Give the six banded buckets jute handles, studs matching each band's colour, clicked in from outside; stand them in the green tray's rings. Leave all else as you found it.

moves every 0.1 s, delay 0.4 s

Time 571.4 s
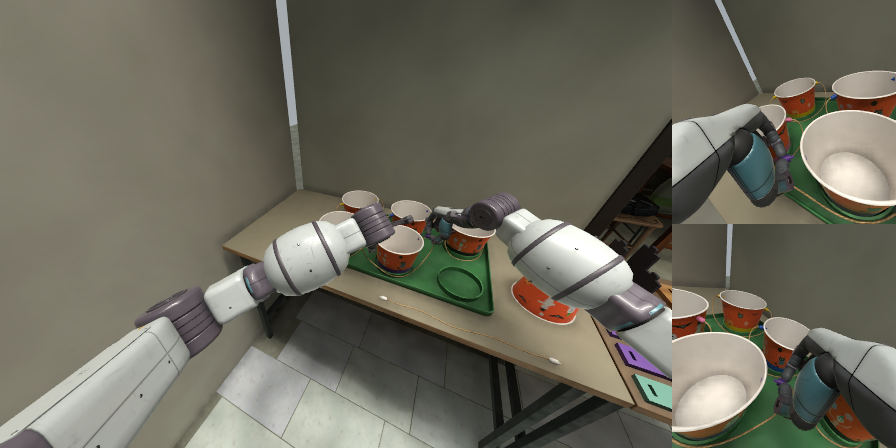C535 R587625408476596512500488599000t525544633i528568635m509556579e646596272 L528624396519596520537512408000t525456633i528432635m509444578e426605311 E500535

R492502499 L507503501
R493501498 L506502501
R496501499
L501501500
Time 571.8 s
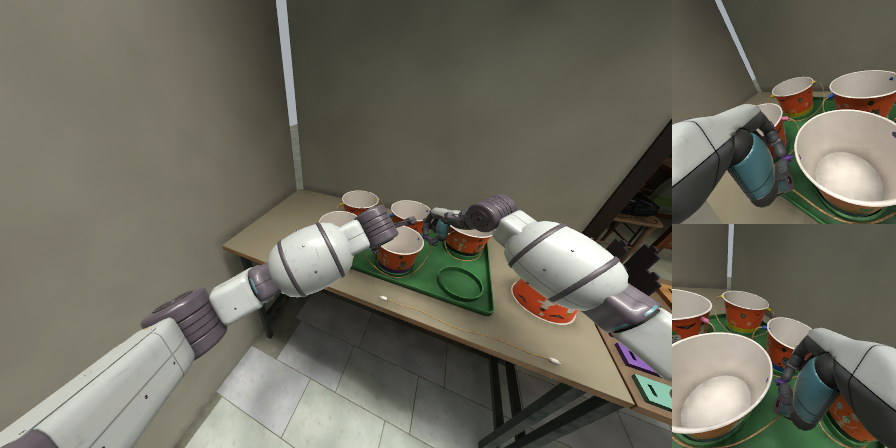C535 R583626407475596512501488599000t525544633i528568635m509556579e645597272 L532626397520596521538512408000t525456633i528432635m509444578e429606311 E500535

R498502500 L501502500
L501502500
hold
hold
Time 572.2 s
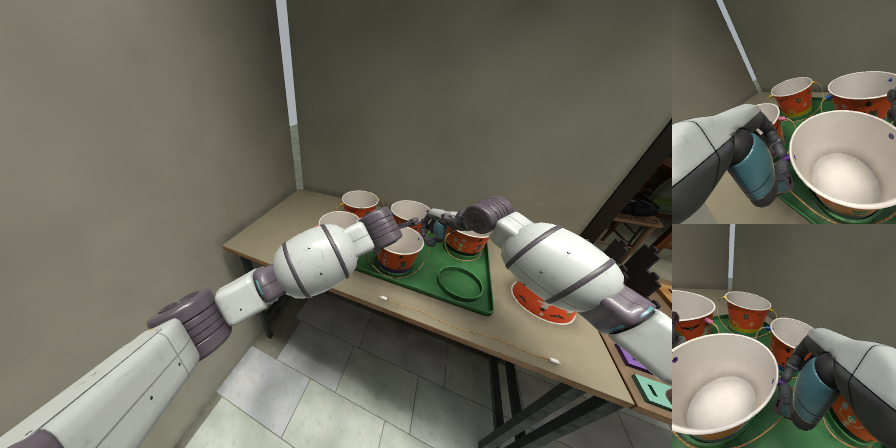C535 R582627407474596512501488599000t525544633i528568635m509556579e644598272 L533627397520596522539512409000t525456633i528432635m509444578e431607311 E500535

hold
R498500500t502513493i502487492m500500501 L502500500t502486494i502513493m500500501
Rt502519490i503482488 Lt503481490i503518488
R497501499t503519490i504482488m501500500 L503500500
R496501499t503520490i504481488m500500499 L504501501t503480489i503520487e502497502
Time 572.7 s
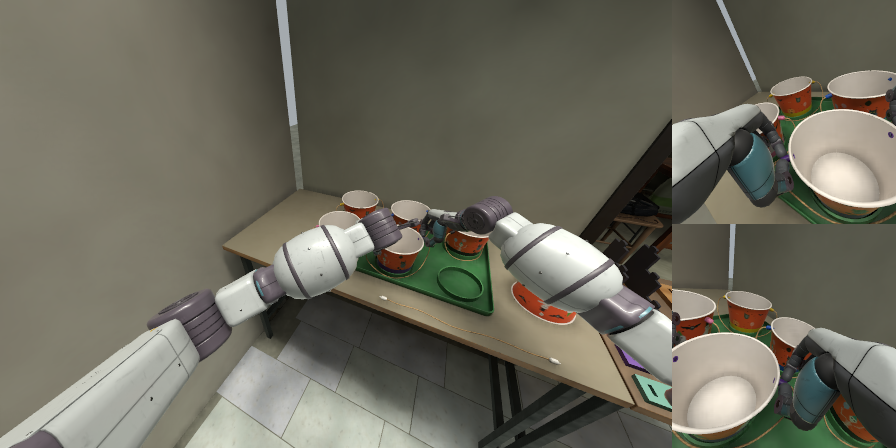C535 R582627407474596512501488599000t525544633i528568635m509556579e644598272 L533627397520596522539512409000t525456633i528432635m509444578e431607311 E500535

R492502498 L509501502t504480490e506497503
R487503498 L513502502e510498503
R488503498500500500500 L512502501
Lt503481489m500500499
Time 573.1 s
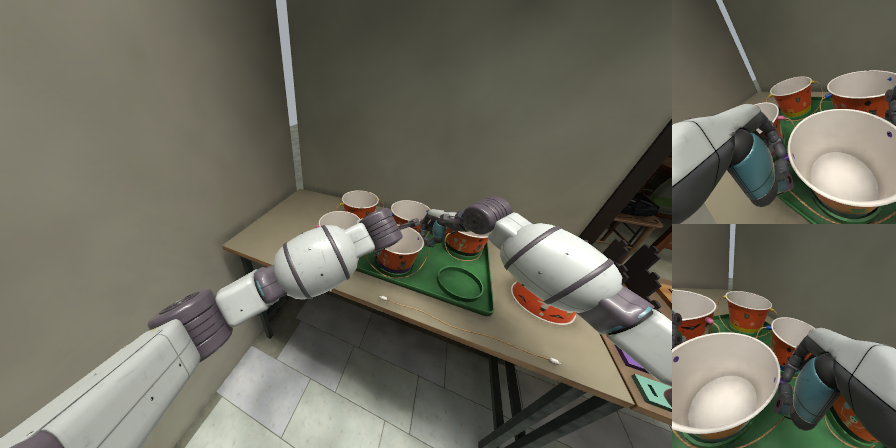C535 R581628407474596512501488599000t525545633i527568635m509556579e644598272 L534627397520596522539512409000t524455633i528432635m509444579e431606312 E500535

hold
R492502499 L507501499
hold
hold
